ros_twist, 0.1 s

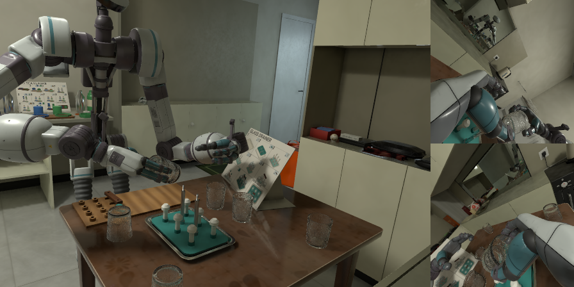R 604 35 239, -22 88 -42, 97 18 -13, 70, tips 22 11 153, 34 101 155, 9 102 154. L 579 238 267, 1 -100 -4, -100 -1 1, 92, tips 21 -2 153, 33 -114 155, 9 -114 154. Base. Camera 1494 -330 572, -81 53 -24, 53 85 7

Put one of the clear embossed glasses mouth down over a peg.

right_twist: {linear: {x: -0.050, y: 0.096, z: 0.073}, angular: {x: 0.67, y: 0.51, z: -0.49}}
right_gripper: {position: 0.055}
right_thumb: {thumb_x: 0.000, thumb_y: 0.000, thumb_z: 0.000}
right_index: {index_x: 0.000, index_y: 0.000, index_z: 0.000}
right_middle: {middle_x: 0.000, middle_y: 0.000, middle_z: 0.000}
left_twist: {linear: {x: -0.015, y: -0.046, z: 0.014}, angular: {x: -0.07, y: 0.01, z: 0.01}}
left_gripper: {position: 0.093}
left_thumb: {thumb_x: 0.000, thumb_y: 0.000, thumb_z: 0.000}
left_index: {index_x: 0.000, index_y: 0.000, index_z: 0.000}
left_middle: {middle_x: 0.000, middle_y: 0.000, middle_z: 0.000}
cmd_vel: {linear: {x: 0.000, y: 0.000}, angular: {z: 0.00}}
